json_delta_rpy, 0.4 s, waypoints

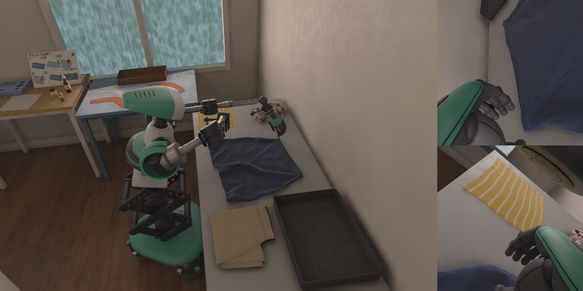R 431 207 66, 0 -1 -100, 9 100 -1, 45, tips 15 17 124, 21 77 125, 4 77 125, -13 78 122, -27 79 109. L 772 157 63, 25 11 -96, -34 94 2, 46, tips 15 -16 124, 21 -77 125, 4 -77 125, -13 -77 122, -28 -79 109. Base. Camera 289 -1300 1173, 6 78 -62, 99 -12 -6

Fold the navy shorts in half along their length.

{"right": {"position": {"x": -1.8, "y": 2.3, "z": -49.9}, "rotation": {"roll": 0.1, "pitch": 0.0, "yaw": 0.0}, "grip": 0.46, "thumb": {"thumb_x": 0.1, "thumb_y": 0.3, "thumb_z": 0.0}, "index": {"index_x": 0.0, "index_y": -0.5, "index_z": 0.0}, "middle": {"middle_x": 0.0, "middle_y": -0.5, "middle_z": -0.1}, "little": {"little_x": 0.1, "little_y": 0.2, "little_z": 0.0}}, "left": {"position": {"x": 4.9, "y": -6.8, "z": -43.9}, "rotation": {"roll": -0.2, "pitch": -0.7, "yaw": 0.0}, "thumb": {"thumb_x": 0.2, "thumb_y": 0.4, "thumb_z": 0.0}, "middle": {"middle_x": 0.0, "middle_y": -0.2, "middle_z": 0.0}, "ring": {"ring_x": 0.0, "ring_y": -0.1, "ring_z": 0.0}, "little": {"little_x": 0.0, "little_y": -0.2, "little_z": 0.0}}}
